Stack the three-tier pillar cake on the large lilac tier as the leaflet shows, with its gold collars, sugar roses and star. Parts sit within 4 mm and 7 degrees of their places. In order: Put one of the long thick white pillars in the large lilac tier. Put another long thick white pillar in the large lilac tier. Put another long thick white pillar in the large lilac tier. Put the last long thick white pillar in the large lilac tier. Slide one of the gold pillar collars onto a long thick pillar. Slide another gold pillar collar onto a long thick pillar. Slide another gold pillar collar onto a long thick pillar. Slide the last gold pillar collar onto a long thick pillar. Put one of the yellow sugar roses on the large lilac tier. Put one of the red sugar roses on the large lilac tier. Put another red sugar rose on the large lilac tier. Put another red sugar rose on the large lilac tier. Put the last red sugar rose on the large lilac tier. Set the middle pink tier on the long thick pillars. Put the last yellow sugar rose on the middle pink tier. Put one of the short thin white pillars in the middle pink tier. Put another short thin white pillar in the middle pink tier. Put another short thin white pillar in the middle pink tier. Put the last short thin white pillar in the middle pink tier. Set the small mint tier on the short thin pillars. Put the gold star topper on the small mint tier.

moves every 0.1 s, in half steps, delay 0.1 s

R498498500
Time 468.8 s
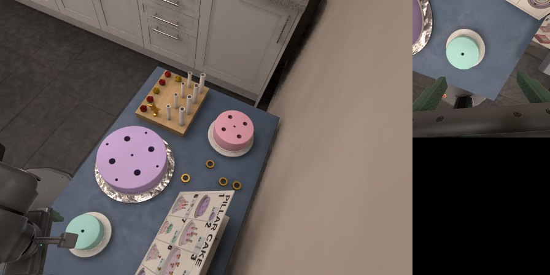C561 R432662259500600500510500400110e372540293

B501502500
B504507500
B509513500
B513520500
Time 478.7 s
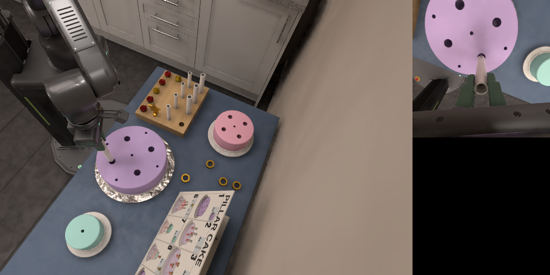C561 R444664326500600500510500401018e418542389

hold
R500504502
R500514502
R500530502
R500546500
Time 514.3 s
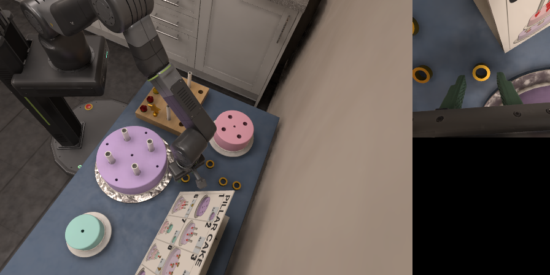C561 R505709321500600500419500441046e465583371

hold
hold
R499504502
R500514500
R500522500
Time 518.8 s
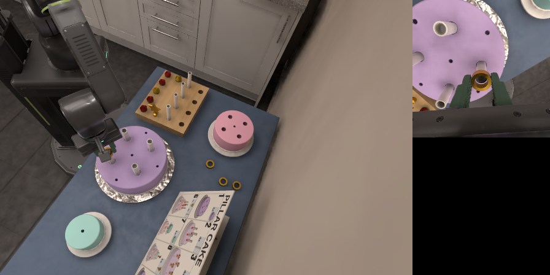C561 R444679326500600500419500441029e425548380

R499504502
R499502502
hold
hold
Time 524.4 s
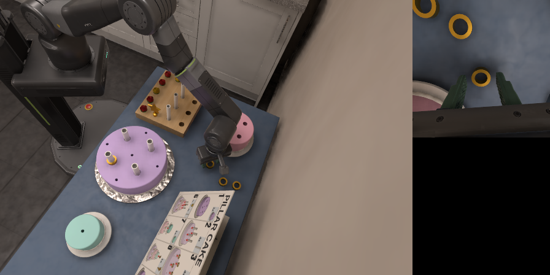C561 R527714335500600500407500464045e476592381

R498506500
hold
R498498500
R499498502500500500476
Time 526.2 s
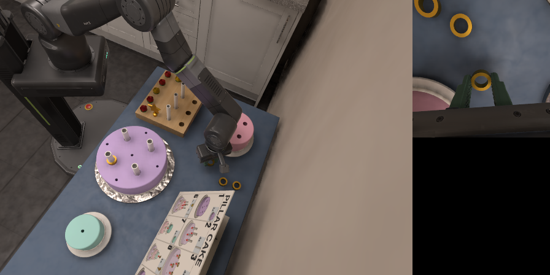C561 R526708336500600500407500464029e474587382

R453402509
R437412511
R423424514
R409438515
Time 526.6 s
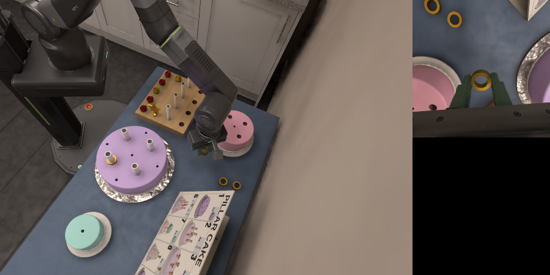C561 R517687337501600500407501464029e463570386

R401452515
R395468516
R392478519
R392482519
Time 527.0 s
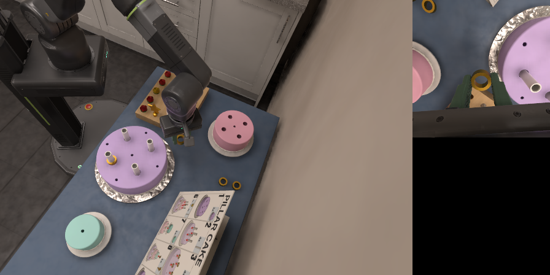C561 R496677340501600500407501464029e448555390

R391484517
R391486517
R392488519
R395496518
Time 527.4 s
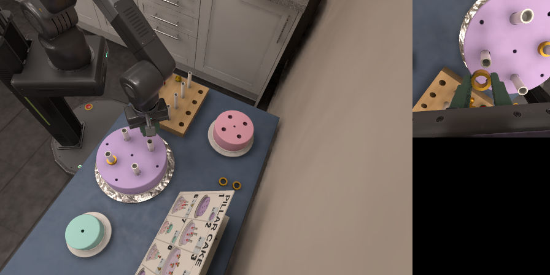C561 R472673344501600500407501464029e434546393

R407506516
R441520510
R475528506
R494520501
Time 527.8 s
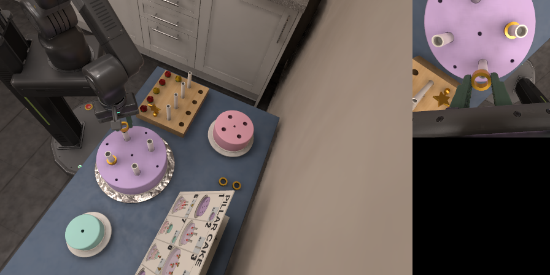C561 R453675347501600500407501464029e425542394

R499506502
hold
hold
hold
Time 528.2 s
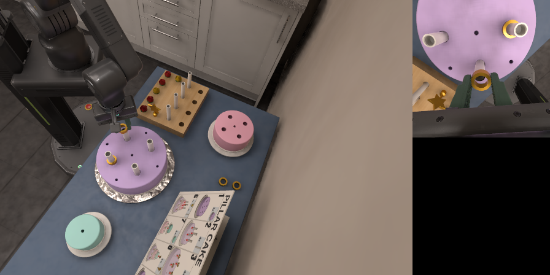C561 R452678347500600500407500464029e427543393

hold
R500500502
hold
R500500502
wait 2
R502502501
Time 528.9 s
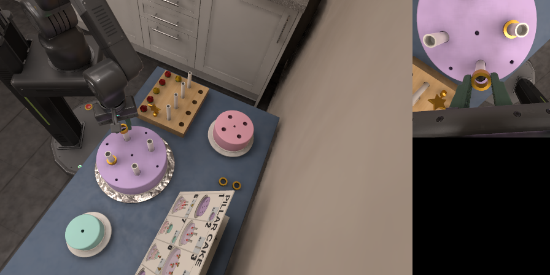C561 R453678347500600500407500464029e427543393

R502504501
R502506501
R500506502
R499506502
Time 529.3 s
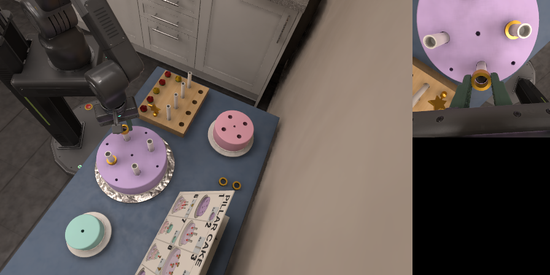C561 R453679347500600500407500464029e428543392

R499506502
hold
hold
hold
R499512502
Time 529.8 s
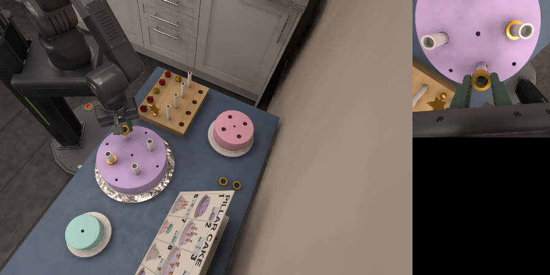C561 R453680347500600500407500464029e429544392

R499530502
R500546500
R500552500
R499542502
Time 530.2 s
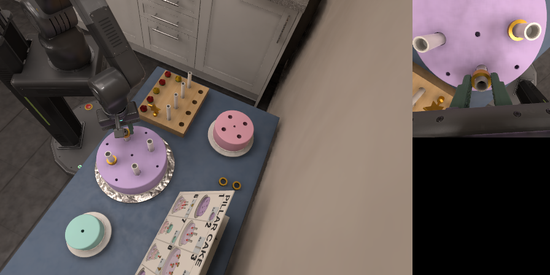C561 R453686347500600500407500464029e433547388

R499528502
R499512502
hold
hold
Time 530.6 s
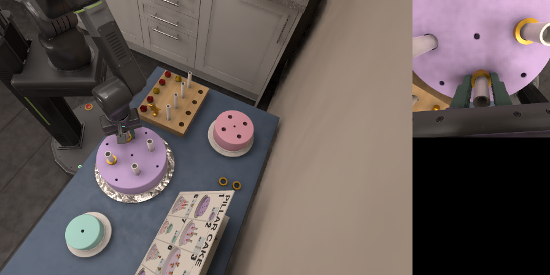C561 R453693347500600500407500464029e437551384

R499500502500500500516
hold
hold
hold
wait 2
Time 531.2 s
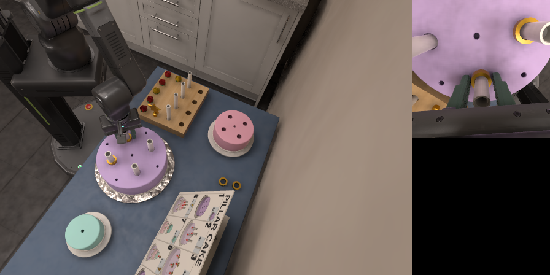C561 R453693347500600500407500464044e437551384

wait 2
R500482500
R500462500
R499434502
R500410502
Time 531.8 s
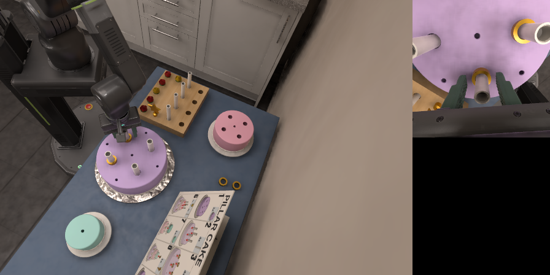C561 R453690347500600500407500464045e435549386

R514400497
R533410490500498500500
R561450481500494500500
R586492474500492500500
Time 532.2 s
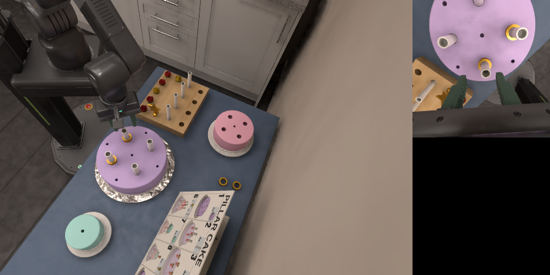C561 R457670346500600500407500463045e424541397

R596526469500492502500
R594540470500492500500
R592546472500492498500
R592546472500492498500
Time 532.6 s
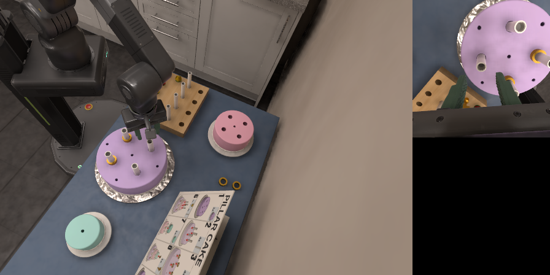C561 R476673339500600500409500458045e437548391

R592546472500492500500
R590546473500492500500
R590546473500492498500
R592544470500492498500
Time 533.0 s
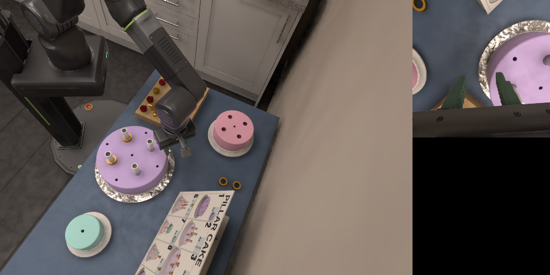C561 R497683333499600501412499452045e452561384

R592544470500492498500
R590546473500492498500
R590546471498492499500
R590544471498492499500
